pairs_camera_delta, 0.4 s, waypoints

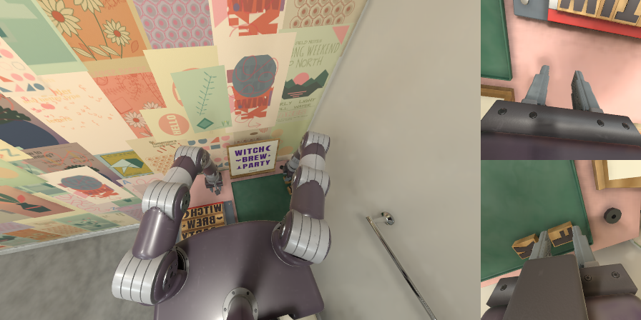R 297 106 1040, -6 53 85, -2 -85 53, 38. L -149 179 986, 0 58 81, -98 15 -11, 38. Base. Head -12 54. Camera 973, 0 -58 -81

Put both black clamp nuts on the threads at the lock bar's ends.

R: position x=+2 y=+0 z=+1 rotation rx=-0.2 ry=+0.0 rz=+0.0 | L: position x=+1 y=-1 z=+1 rotation rx=-0.1 ry=-0.1 rz=+0.1 | base forward=+26 left=-25 turn_left=+0.1
